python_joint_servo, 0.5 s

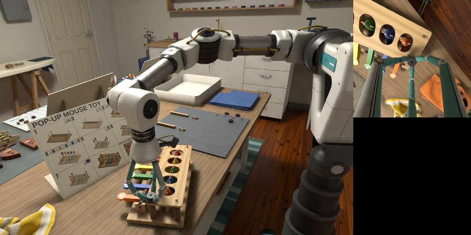R joints 98 -9 -111 60 -75 74 156, 527 212 108, 0 0 -100, 1 100 0, 22, tips 0 -17 199, 15 9 199, -16 7 199. Torso joints 338. Base. Camera 313 690 612, 23 -87 -44, -97 -23 -4
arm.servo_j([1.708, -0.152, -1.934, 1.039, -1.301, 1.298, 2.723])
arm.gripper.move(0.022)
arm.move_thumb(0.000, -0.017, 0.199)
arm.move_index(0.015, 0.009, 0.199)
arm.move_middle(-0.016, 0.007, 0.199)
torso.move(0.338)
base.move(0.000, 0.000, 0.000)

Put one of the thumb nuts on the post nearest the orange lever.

arm.servo_j([1.703, -0.153, -1.931, 1.029, -1.297, 1.307, 2.561])
arm.gripper.move(0.030)
arm.move_thumb(0.000, -0.023, 0.199)
arm.move_index(0.019, 0.011, 0.199)
arm.move_middle(-0.020, 0.010, 0.200)
